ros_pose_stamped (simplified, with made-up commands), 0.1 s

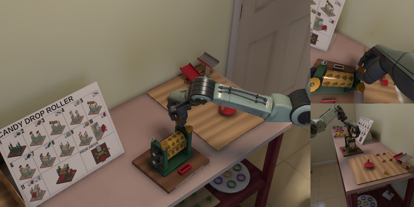R 594 318 172, 0 0 -100, 90 -43 0, 22, tips 19 36 148, 32 77 150, 7 77 149, -13 52 68. Base. Camera -197 1321 1358, 51 -56 -66, -74 -67 0
pose: {position: {x: 0.5941, y: 0.3178, z: 0.1717}, orientation: {x: 0.845, y: 0.535, z: 0.001, w: 0.002}}
gripper: {position: 0.0215}
thumb: {thumb_x: 0.0191, thumb_y: 0.0360, thumb_z: 0.1480}
index: {index_x: 0.0317, index_y: 0.0767, index_z: 0.1497}
middle: {middle_x: 0.0075, middle_y: 0.0766, middle_z: 0.1490}
ring: {ring_x: -0.0134, ring_y: 0.0521, ring_z: 0.0677}
base: {forward: 0.0000, left: 0.0000, turn_left: 0.000}

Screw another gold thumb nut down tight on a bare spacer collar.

pose: {position: {x: 0.5938, y: 0.3174, z: 0.1716}, orientation: {x: 0.750, y: 0.661, z: 0.002, w: 0.002}}
gripper: {position: 0.0253}
thumb: {thumb_x: 0.0190, thumb_y: 0.0343, thumb_z: 0.1480}
index: {index_x: 0.0316, index_y: 0.0789, index_z: 0.1497}
middle: {middle_x: 0.0075, middle_y: 0.0782, middle_z: 0.1484}
ring: {ring_x: -0.0133, ring_y: 0.0514, ring_z: 0.0677}
base: {forward: 0.0001, left: 0.0000, turn_left: 0.000}
